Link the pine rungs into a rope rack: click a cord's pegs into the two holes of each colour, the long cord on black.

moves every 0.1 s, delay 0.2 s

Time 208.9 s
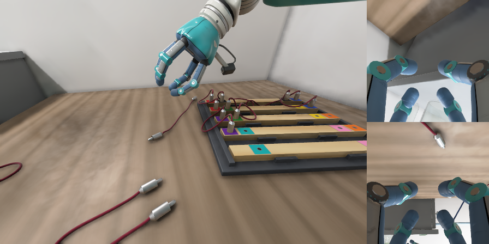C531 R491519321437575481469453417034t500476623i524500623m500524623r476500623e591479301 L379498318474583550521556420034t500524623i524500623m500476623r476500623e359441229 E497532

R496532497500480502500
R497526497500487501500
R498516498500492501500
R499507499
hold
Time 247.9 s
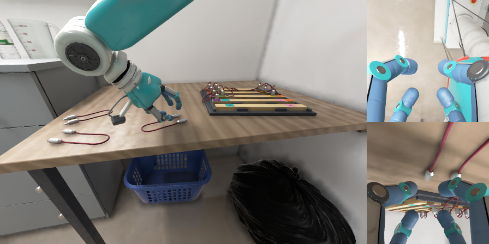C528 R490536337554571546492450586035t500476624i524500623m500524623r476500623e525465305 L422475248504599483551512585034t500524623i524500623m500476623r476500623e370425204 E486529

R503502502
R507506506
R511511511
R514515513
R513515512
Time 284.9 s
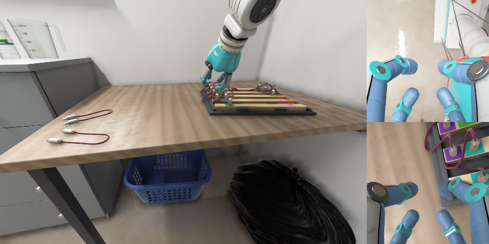C528 R516521356486580559538559429034t500477623i524500623m500524623r477500623e583442311 L422475248504599483551512585034t500524623i524500623m500476623r476500623e370425205 E486529

R439496473483516523500
R439496474482516522500e469513506
R439496474482515521500e468515505
R438495473481515520500e467518504
R438496473480516520500e465519502
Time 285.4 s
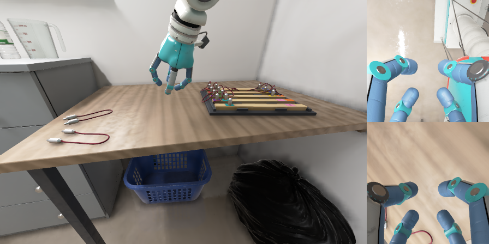C528 R482520341465585540491539409034t500477623i524500623m500524623r476500623e566449315 L422474248504599483551512585034t500524623i524500623m500476623r476500623e369425204 E486529

R439497474480516519500
R440497474479515517500
R441498474478514516500
R445500477478513515500e464524492
R454509481480512513500 Le500500500
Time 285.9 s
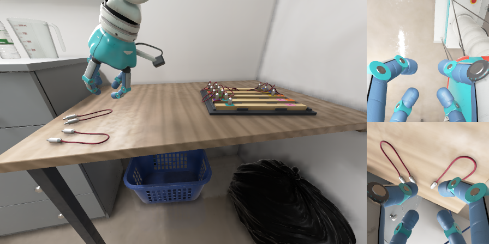C528 R448518327445581520457493410034t500477623i524500623m500524623r476500623e546461314 L422474248504599483551512585034t500524623i524500623m500476623r476500623e370425204 E486529

R465519486483510511500
R478530492486508509500
R487532497489506507500
R495527498493503504500
R497517499496502502500
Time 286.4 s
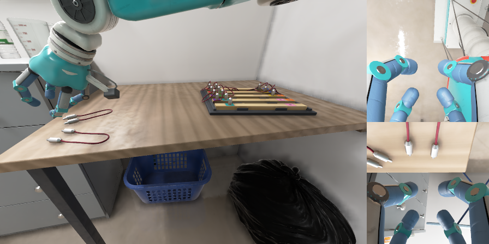C528 R428527319432573507447457427034t500477623i524500623m500524623r476500623e535475311 L422474248505599483551512585034t500524623i524500623m500476623r476500623e370425204 E486529

R499507500498501501500
hold
hold
hold
R496506499
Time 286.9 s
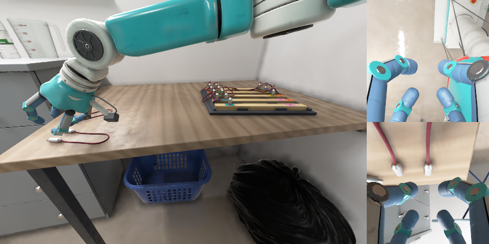C528 R426536319429571504446449433034t500477623i524500623m500524623r476500623e534483310 L422474248504599483551512585034t500524623i524500623m500476623r476500623e370425204 E486529

R492514499501501500500
R488519498e485510490
R487519498
R490514499
R494507499
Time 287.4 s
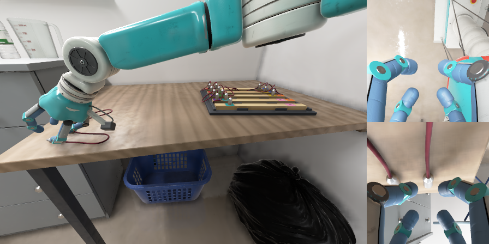C528 R422543318429571505445450433034t500477623i524500623m500524623r476500623e529487306 L422474248504599483551512585034t500524623i524500623m500476623r476500623e370425204 E486529

R497502500
Rt500499500
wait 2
R500501499t500507500i492500500m500492500r507500500
Rt500510500i489500500m500489500r511500500
R500502499t500510501i488500500m500488500r511500500
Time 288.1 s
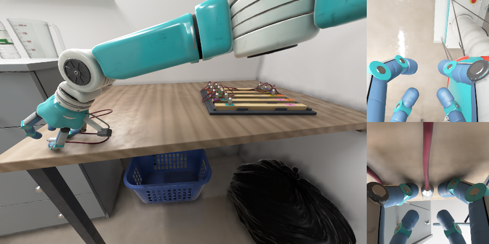C528 R420545318429571505445450433032t500478622i523500623m500524623r477500623e526489304 L422474248504599483551512585034t500524623i524500623m500476623r476500623e370425204 E486529

R500502499t500507498i491500496m500490496r511500496
R500502499t500518487i472500479m500473480r526500481
R500503499t500529473i459500457m500464461r536500462
R500502499t500531469i458500451m500467460r532500461
Rt500530472i459500454m500470466r531500465
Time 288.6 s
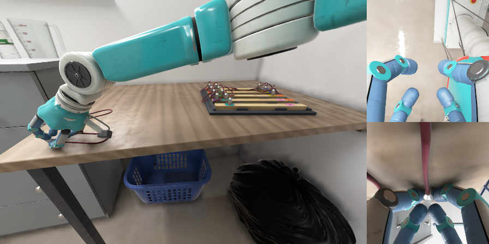C528 R420547318429570505446450433004t500487622i514500622m500505617r494500617e526490303 L422474248504599483551512585034t500524623i524500623m500476623r476500623e370425204 E486529

Rt500529474m500470467r530500467
Rt500527476
hold
hold
hold
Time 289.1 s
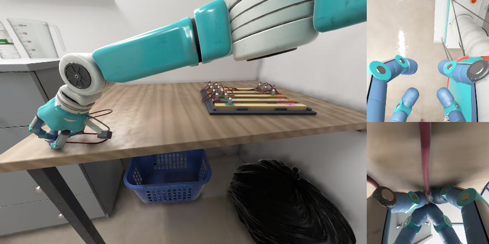C528 R420547318429570505446450433001t500489619i513500621m500504616r495500616e526490303 L422474248504599483551512585034t500524623i524500623m500476623r476500623e370425205 E486529

R500495499
R501487500500501500500
R500473501496503504500
R500462500491507507500
R500455501487516509500e515488511
R500452502483524510500e514489510
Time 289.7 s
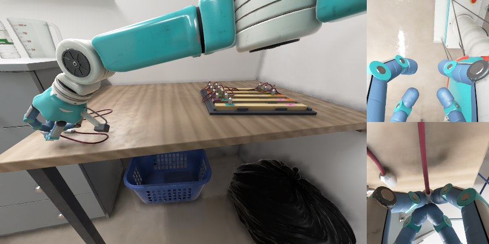C528 R420539319427568504445445437001t500489619i513500621m500504616r495500616e528488305 L422474248505599483551512585034t500524623i524500623m500476623r476500623e370425204 E486529

R500451503479530511500e511494507
R499450503477532512500
R498451503477533511500
R498450504477534509500
R498449504470531508500t500527477i459500453
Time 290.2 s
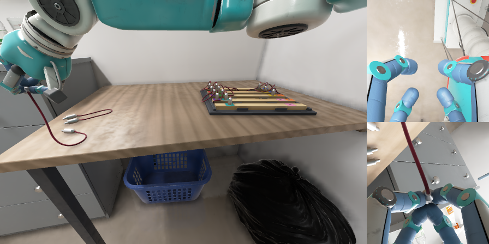C528 R419510321421557524441419498001t500489619i513500621m500504616r495500616e533483309 L422474248504599483551512585034t500524623i524500623m500476623r476500623e370425204 E486529

R499450505462526509500
R500450506458525509500e488482495
R501450506458526509500e488477495
R505450507458527508500
R509450509459528507500
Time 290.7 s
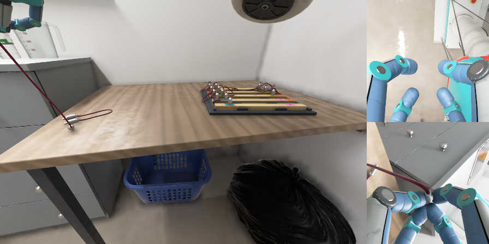C528 R419486324425562524468434569001t500489619i513500621m500504616r495500616e528477307 L422474248504599483551512585034t500524623i524500623m500476623r476500623e370425204 E486529

R515454510465529504500
R520460511474530501500
R525472511484525496500
R530483512492519492500
R535492513498516487500
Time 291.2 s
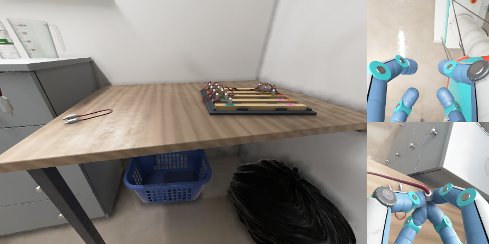C528 R427463329432570522520489597001t500489619i513500621m500504616r495500616e524463305 L422474248504599483551512585034t500524623i524500623m500476623r476500623e370425204 E486529

R540497515502515482500e511476502
R544498515504515481500t500527478i459501452e514477503
R549498517504516482500
R551499518503515486500
R553499519503515491500
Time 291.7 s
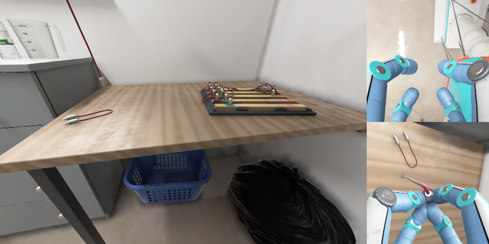C528 R449461337463585538545480587001t500489619i513500621m500504616r495500616e530452306 L422475248504599483551512585034t500524623i524500623m500476623r476500623e370425205 E486529

R554499520501513497500e538501516
R554499520500512501500e549494514
R554499519499512503500e551494511
R554498518499511503500e551495507
R554498519500511503500e548500505
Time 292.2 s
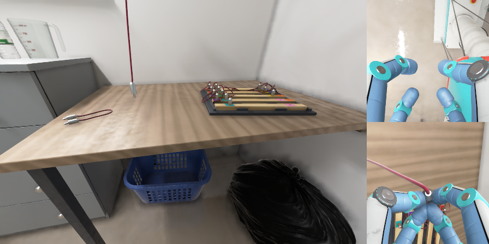C528 R479461349482586548564473572001t500489619i513500621m500504616r495500616e548449313 L422474248505598483551512585034t500524623i524500623m500476623r476500623e369425204 E486529

R555499519500512503500i459501451e544504503
R555499519500511504500e542506501
R554499519500511504500e541506498
R554498519500511504500
R554498519500512504500
